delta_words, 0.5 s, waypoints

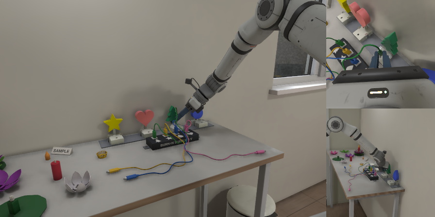R 67 264 877, -69 70 19, 25 -1 97, 11. Camera 339, -1 25 97, 100 2 0

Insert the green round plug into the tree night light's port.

R down 9 near 2 tipaway 0 close 11
